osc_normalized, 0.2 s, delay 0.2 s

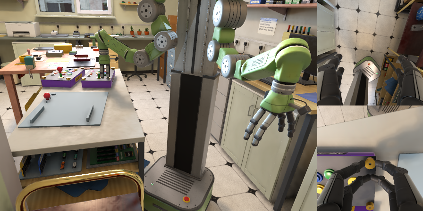R 96 -534 73, 0 0 -100, 80 60 0, 19, tips 19 -17 146, 18 18 146, -18 6 142, -18 -5 142. L 416 463 138, 0 0 -100, 79 -62 0, 126, tips 18 74 147, 18 -74 147, -18 -74 147, -18 74 147. Base. Camera 1109 442 494, -80 -45 -41, -50 86 3

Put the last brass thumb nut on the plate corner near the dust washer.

[-0.046, 0.002, 0.000, 0.001, 0.000, -0.681, 0.93, 0.000, 0.000, 0.000, 0.000, 0.000, 0.000, 0.000, 0.000, 0.000, 0.000, 0.000, 0.000, 0.000, 0.000, 0.000, 0.000, 0.000, 0.000, -1.00, 0.000, 0.000, 0.000, 0.000, 0.000, 0.000, 0.000, 0.000, 0.000, 0.000, 0.000, 0.000, 0.000, 0.000, 0.000]
